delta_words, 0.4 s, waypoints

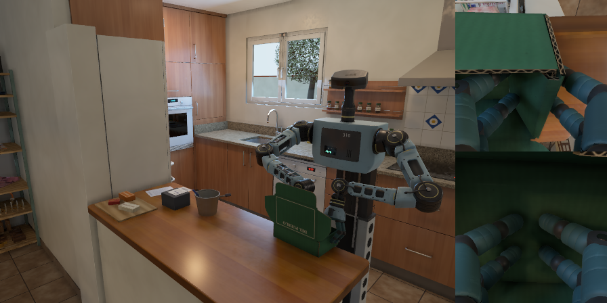R 321 671 1229, 0 100 0, 71 0 -71, 14, tips 18 -15 129, 19 15 129, -19 15 129, -19 -18 130. L 416 644 1149, -26 91 -32, 69 -5 -72, 30, tips 18 21 131, 19 -25 132, -19 -20 131, -19 21 131. Base. Camera 1627, 0 23 97, 100 1 0

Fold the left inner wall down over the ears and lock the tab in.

R down 12 away 3 tipaway 0 open 8t500496502i500503501m500504502r500500502 L right 4 up 1 near 5 tipaway 5 cw 3 tipleft 4 close 2t500500500i500502499m500504499r500496499 B500500500
